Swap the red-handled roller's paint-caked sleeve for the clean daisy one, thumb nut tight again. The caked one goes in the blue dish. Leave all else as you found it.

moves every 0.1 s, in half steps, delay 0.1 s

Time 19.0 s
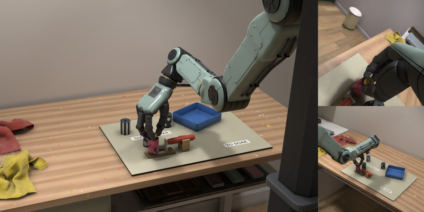C525 R501709646499600501433500426014t520537649i531569649m508573650r486552568e551643593

R500500500499424498500
R499500498499424498500
R497500500499422498500t500526491m499485493
R497500500500430500500
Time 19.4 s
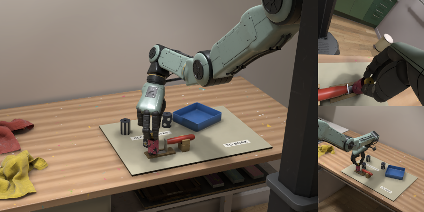C525 R502709646499600500491500400014t520537648i531569650m508573650r486552568e539628604

R499500498502450499500
R499500498500470497500
hold
R499500498500496500500
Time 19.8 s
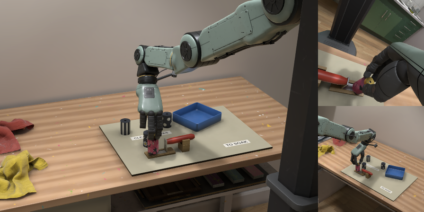C525 R501709646500600500510500400014t520538648i531569650m507573650r486552568e533619607

R500500500t499520494i498494498m500488495r500500499
Rt499521493
Rt499523492i498492497m500487494
Rt499518494i499495498m500489495
